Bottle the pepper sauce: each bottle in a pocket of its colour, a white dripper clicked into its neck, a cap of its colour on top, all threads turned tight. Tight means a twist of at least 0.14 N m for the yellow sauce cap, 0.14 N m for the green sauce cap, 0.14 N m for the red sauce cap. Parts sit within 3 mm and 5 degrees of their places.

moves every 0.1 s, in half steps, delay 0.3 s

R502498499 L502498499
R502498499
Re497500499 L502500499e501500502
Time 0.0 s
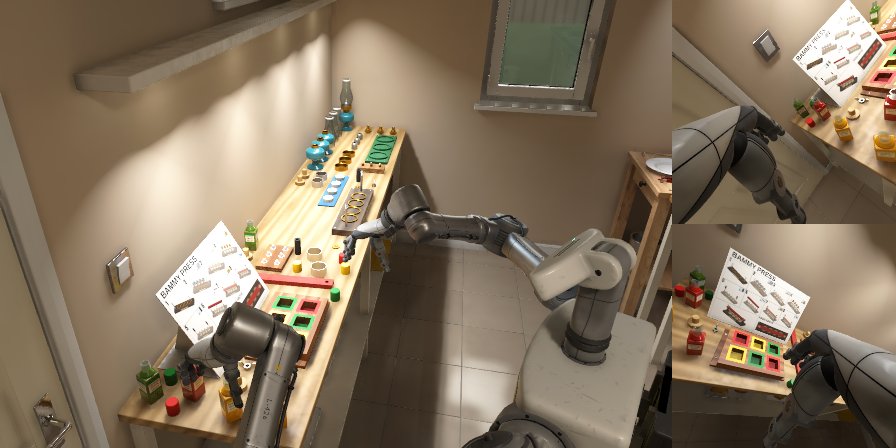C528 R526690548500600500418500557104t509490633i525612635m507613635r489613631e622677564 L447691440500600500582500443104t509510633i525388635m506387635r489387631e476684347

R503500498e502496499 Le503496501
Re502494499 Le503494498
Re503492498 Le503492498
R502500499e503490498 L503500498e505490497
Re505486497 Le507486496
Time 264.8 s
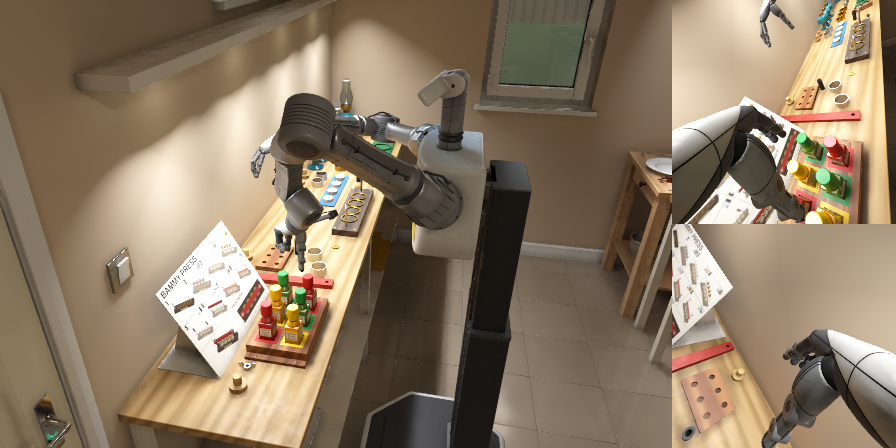C528 R447686699500600500404500472104t509490633i525612635m506613635r489613631e553656732 L475696567501600500553500415097t509505634i526393635m507392635r489456571e493577493

done
